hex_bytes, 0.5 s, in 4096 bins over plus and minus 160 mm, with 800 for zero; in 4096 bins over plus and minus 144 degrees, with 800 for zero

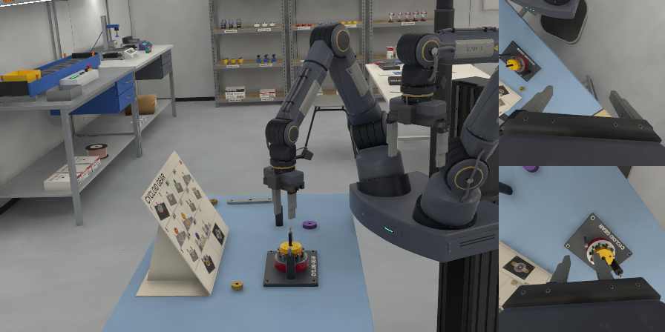R 64 633 1626, 0 100 0, 67 0 -74, 44. L 333 393 1299, 0 100 0, 65 0 -76, 110. Base. Camera 775, -1 29 96, 100 5 0

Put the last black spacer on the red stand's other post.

C2E3018A080080080099D8017FB7FF800800800000800800800
